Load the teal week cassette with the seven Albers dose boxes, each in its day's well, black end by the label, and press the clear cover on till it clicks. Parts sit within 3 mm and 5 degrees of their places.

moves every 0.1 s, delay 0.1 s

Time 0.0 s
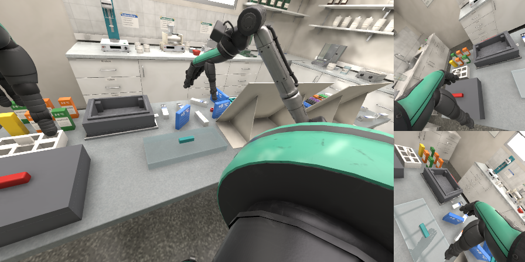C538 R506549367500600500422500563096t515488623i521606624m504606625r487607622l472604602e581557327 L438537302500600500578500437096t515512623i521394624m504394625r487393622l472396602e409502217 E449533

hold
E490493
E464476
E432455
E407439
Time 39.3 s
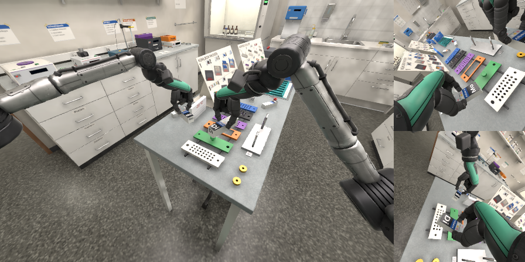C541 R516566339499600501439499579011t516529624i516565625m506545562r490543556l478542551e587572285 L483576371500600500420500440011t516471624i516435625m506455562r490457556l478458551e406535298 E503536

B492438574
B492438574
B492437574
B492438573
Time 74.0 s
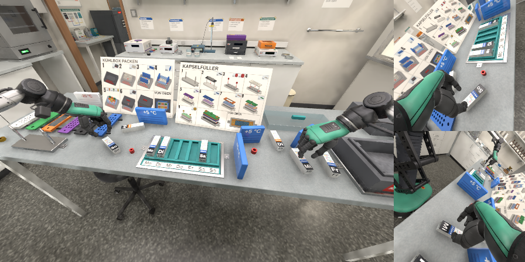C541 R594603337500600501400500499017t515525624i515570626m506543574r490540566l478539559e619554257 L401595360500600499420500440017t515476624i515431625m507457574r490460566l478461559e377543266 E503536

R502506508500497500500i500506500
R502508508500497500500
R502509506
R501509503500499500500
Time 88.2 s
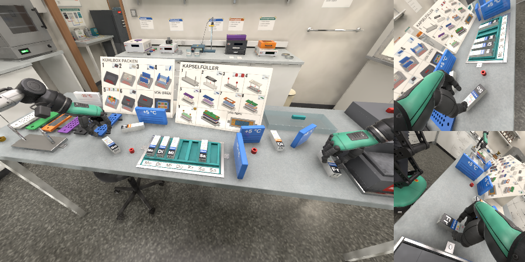C541 R619611336500600500402500519011t515529624i515566625m507544572r490540564l479539558e619554256 L401595360500600499420500440017t515476624i515431625m507457574r490460566l478461559e377543265 E503536

R500495500m500500497r500500497l501501498
R500487500i502488497m500500497l501501498
R500476500m500500497r500500497l500500498
R499467499
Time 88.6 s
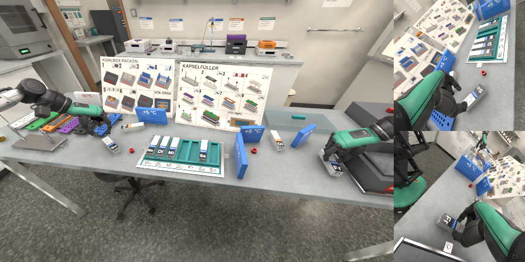C541 R619607336501600500402500519010t515530624i516566625m507544568r490540561l479540555e619554256 L401595360500600499420500440017t515476624i515431625m507457574r490460566l478461559e377543265 E503536

R498460499t501512497m500500497r500501497l500500498
R497455500e503484500
R491453501m500500497l500501498e502485502
R482452502
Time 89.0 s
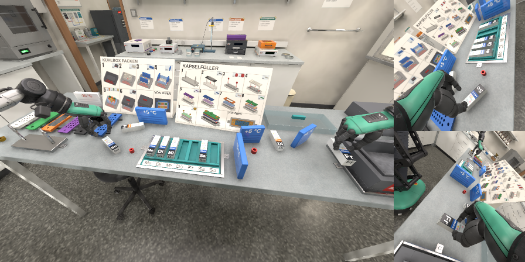C541 R619590336501600500402501519010t515530624i516565625m507544565r490541558l479540553e621549256 L401595360500600499420500440017t515476624i515431625m507457574r490460566l478461559e377543265 E503536

R468458504499499501500m500501498r499501499l500501499
R456469505
R448481506
R445491507500499500500r500501499l500501499
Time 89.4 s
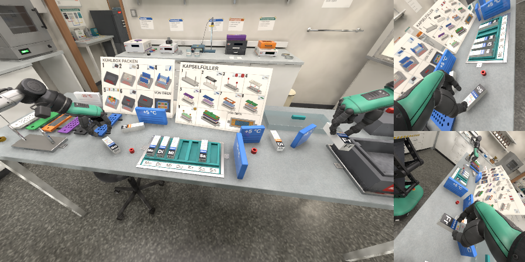C541 R601574338501600500402501519011t515530624i516565625m507545563r490541557l478541551e621546257 L401595360500600499420500440017t515476624i515431625m507457574r490460566l478461559e377543266 E503536

R444498507
R443500507500499501500e495503510
R443500507500498501500
R443500508
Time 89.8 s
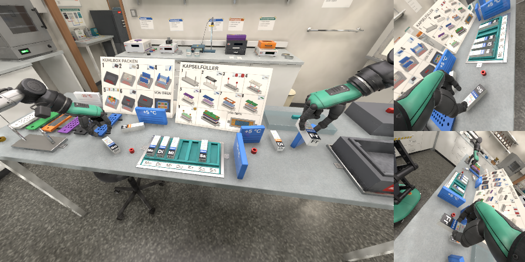C541 R577573341501600500401501517011t515530624i516565625m507545563r490542556l478542551e618547262 L401595360500600499420500440017t515476624i515431625m507457574r490460566l478461559e377543266 E503536

R443501507
R443500507500499500500
R444500507
R444500507500499501500e481502526
